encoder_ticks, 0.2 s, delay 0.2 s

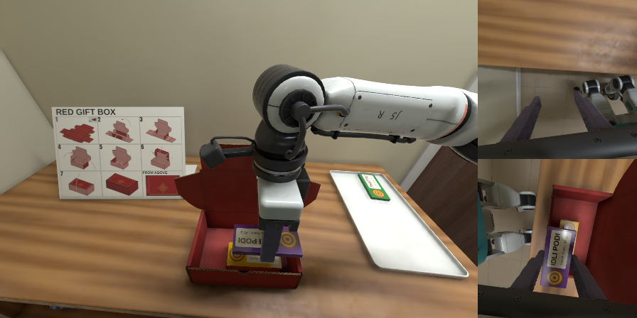R joints 102 31 -81 119 -73 98 11, 337 -89 138, -1 -1 -100, 98 -19 -1, 55. L joints 131 87 -102 125 -70 112 -138, 298 379 171, 0 0 -100, 0 -100 0, 70. Torso joints 285. Base. Camera 157 -12 451, 81 -11 -57, -14 -99 0
3211,2402,1121,3399,1218,3164,2170,55,3542,3035,887,3473,1247,3324,479,70,285,0,0,2048

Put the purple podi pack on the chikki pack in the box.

3194,2366,1105,3368,1182,3145,2161,49,3542,3036,886,3471,1247,3323,477,70,285,0,0,2048
